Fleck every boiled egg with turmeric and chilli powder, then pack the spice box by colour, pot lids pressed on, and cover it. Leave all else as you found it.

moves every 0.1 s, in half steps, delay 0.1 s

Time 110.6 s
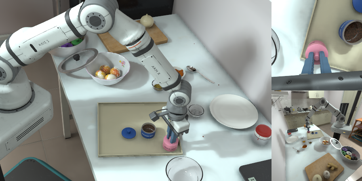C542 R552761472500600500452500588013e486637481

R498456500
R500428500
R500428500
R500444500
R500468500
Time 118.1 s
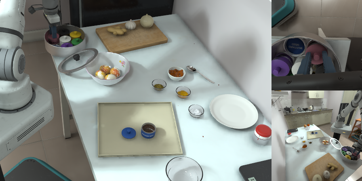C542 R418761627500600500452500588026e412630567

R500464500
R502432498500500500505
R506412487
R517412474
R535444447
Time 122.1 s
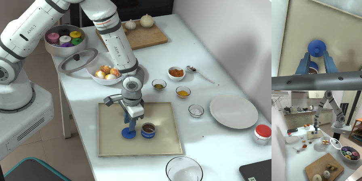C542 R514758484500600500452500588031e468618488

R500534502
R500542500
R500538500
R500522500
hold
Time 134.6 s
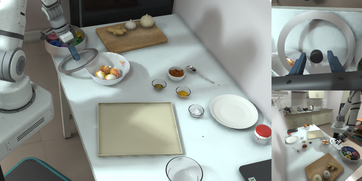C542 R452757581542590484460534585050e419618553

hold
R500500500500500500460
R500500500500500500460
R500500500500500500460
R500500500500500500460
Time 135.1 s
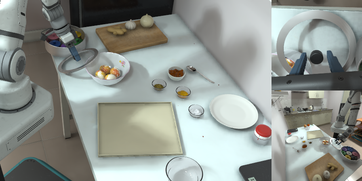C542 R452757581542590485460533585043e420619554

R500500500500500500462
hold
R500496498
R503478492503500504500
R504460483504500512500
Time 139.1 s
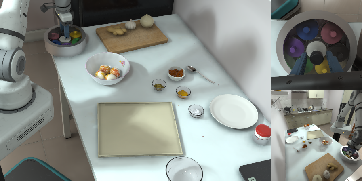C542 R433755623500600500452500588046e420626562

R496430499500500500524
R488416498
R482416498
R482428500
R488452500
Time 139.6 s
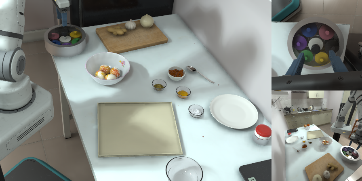C542 R430735623500600501452500588063e417617553

R494478501
hold
hold
hold
hold
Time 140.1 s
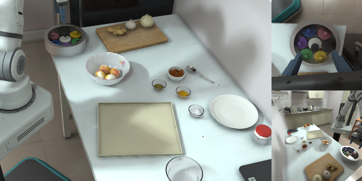C542 R429731623500600500452500588070e416615549

hold
hold
hold
hold
hold
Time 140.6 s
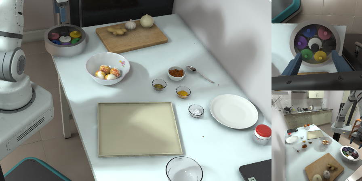C542 R429731623500600500452500588070e416615549

hold
hold
hold
hold
hold
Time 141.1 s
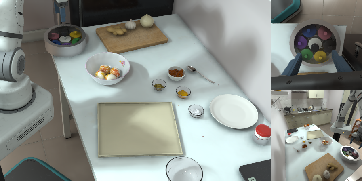C542 R429731623500600500452500588070e416615549

hold
hold
hold
hold
hold
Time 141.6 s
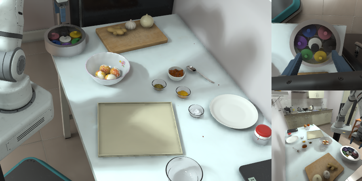C542 R429731623500600500452500588070e416615549

done
